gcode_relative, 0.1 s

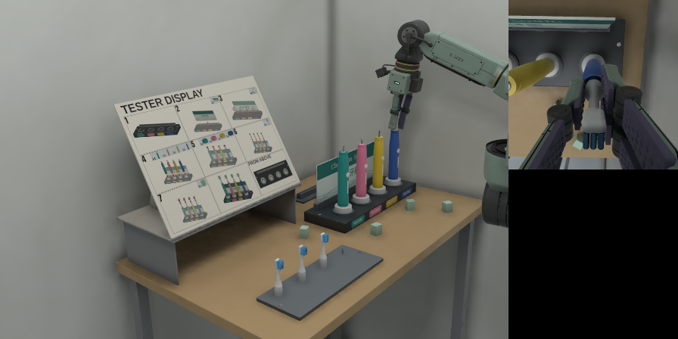R 661 -309 1066, 17 0 -98, 1 -100 0, 14. Base. Camera -83 1053 1442, 66 -69 -31, -73 -68 -4

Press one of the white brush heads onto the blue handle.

G91 G1 X0.0 Y0.0 Z0.0 A0.0 B0.0 C0.0 S0.0
